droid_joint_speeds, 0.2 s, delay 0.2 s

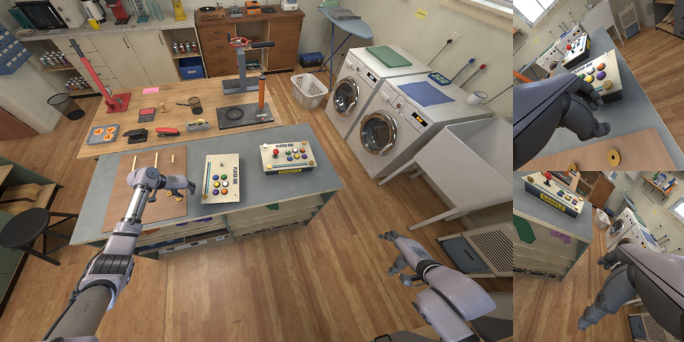R joints -30 65 126 28 -50 44, 399 -420 194, 0 0 -100, 100 0 0, 96, tips 15 -12 123, 26 105 124, 5 106 125, -16 106 122, -40 102 103. L joints 20 32 74 65 -80 -64, 512 421 89, -2 -3 -100, -58 81 -1, 33, tips 15 -23 125, 23 -71 125, 5 -71 125, -11 -40 66, -27 -38 59. Torso joints 775. Base. Head 11 57. Camera 228 14 855, 53 11 -84, 20 -98 0

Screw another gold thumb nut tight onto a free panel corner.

[-0.01, -0.01, 0.00, -0.01, 0.00, 0.00, 0.00, 0.000, 0.000, 0.000, 0.000, 0.000, 0.000, 0.000, 0.000, 0.000, 0.000, 0.000, 0.000, 0.000, 0.000, 0.000, 0.15, 0.02, -0.49, 0.01, 0.10, -0.39, 0.65, 0.000, 0.000, 0.000, 0.000, 0.000, 0.000, 0.000, 0.000, 0.000, 0.000, 0.000, 0.000, 0.000, 0.000, 0.000, 0.000, 0.000, 0.000, 0.00, 0.00, 0.00]
